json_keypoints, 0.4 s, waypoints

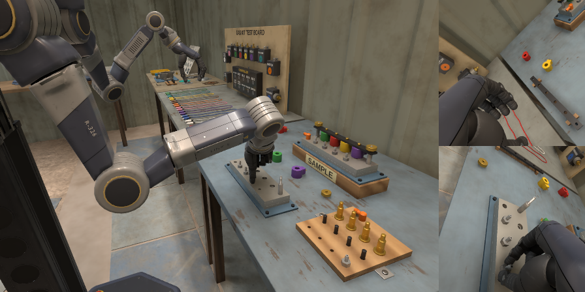R 478 -117 45, 0 0 -100, 38 92 0, 1, tips 18 35 125, 17 58 125, 7 44 64, -10 41 57, -22 41 52. L 439 347 251, 0 0 -100, -98 18 0, 39, tips 15 -20 124, 21 -75 125, 4 -74 125, -12 -75 122, -27 -77 109. Base. Camera 204 -688 425, 28 87 -41, 94 -33 -5
{"right": {"points": [478.3, -116.4, 164.9, 474.2, -126.4, 44.9, 482.2, -107.2, 44.8], "thumb": [18.0, 35.5, 124.5], "index": [17.3, 58.3, 125.4], "middle": [6.5, 44.3, 64.0], "ring": [-9.8, 40.8, 57.1], "little": [-21.7, 40.8, 51.7]}, "left": {"points": [438.7, 346.6, 370.5, 409.5, 352.1, 250.5, 467.9, 341.5, 250.5], "thumb": [14.6, -19.9, 124.4], "index": [20.9, -74.5, 125.0], "middle": [4.1, -74.0, 125.1], "ring": [-12.4, -75.1, 121.7], "little": [-27.3, -77.4, 109.4]}, "base": [0.0, 0.0, 0.000]}

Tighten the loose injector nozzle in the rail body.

{"right": {"points": [477.5, -116.1, 164.1, 468.8, -120.6, 44.1, 486.8, -111.9, 44.2], "thumb": [20.9, 58.5, 114.5], "index": [19.7, 37.2, 115.6], "middle": [6.6, 44.9, 62.4], "ring": [-9.8, 42.4, 56.1], "little": [-21.3, 40.8, 51.6]}, "left": {"points": [438.7, 346.4, 370.6, 409.4, 352.0, 250.6, 467.8, 341.4, 250.6], "thumb": [15.0, -20.2, 124.3], "index": [20.9, -74.6, 125.0], "middle": [4.1, -74.2, 125.1], "little": [-27.2, -77.8, 109.4]}, "base": [0.0, 0.1, 0.000]}
